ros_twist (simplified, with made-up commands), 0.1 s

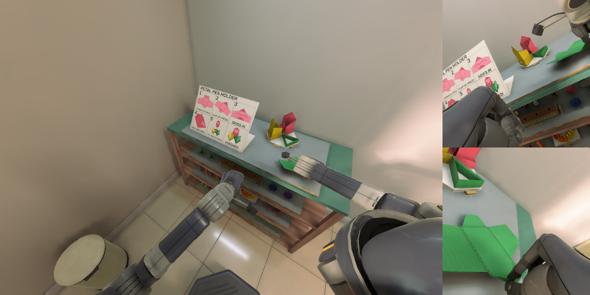R 435 -539 63, -1 -22 -97, 44 -88 20, 0, tips 15 33 124, 18 44 123, 6 45 63, -10 43 56, -22 42 51. L 425 -172 114, 22 -26 -94, -77 54 -33, 0, tips 21 -44 80, 17 -48 125, 6 -43 75, -10 -40 66, -22 -39 59. Base. Camera 113 -22 675, 70 -17 -70, -23 -97 0

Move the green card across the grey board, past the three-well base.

right_twist: {linear: {x: 0.000, y: -0.007, z: -0.098}, angular: {x: 0.38, y: 0.29, z: -0.01}}
right_gripper: {position: 0.000}
right_thumb: {thumb_x: 0.000, thumb_y: 0.014, thumb_z: 0.001}
right_index: {index_x: 0.000, index_y: 0.000, index_z: 0.000}
right_middle: {middle_x: 0.000, middle_y: 0.000, middle_z: 0.000}
right_ring: {ring_x: 0.000, ring_y: 0.000, ring_z: 0.000}
right_little: {little_x: 0.000, little_y: 0.000, little_z: 0.000}
left_twist: {linear: {x: 0.000, y: 0.000, z: 0.000}, angular: {x: 0.00, y: 0.00, z: 0.00}}
left_gripper: {position: 0.000}
left_thumb: {thumb_x: 0.000, thumb_y: 0.000, thumb_z: 0.000}
left_index: {index_x: 0.000, index_y: 0.000, index_z: 0.000}
left_middle: {middle_x: 0.000, middle_y: 0.000, middle_z: 0.000}
left_ring: {ring_x: 0.000, ring_y: 0.000, ring_z: 0.000}
left_little: {little_x: 0.000, little_y: 0.000, little_z: 0.000}
cmd_vel: {linear: {x: 0.000, y: 0.000}, angular: {z: 0.00}}
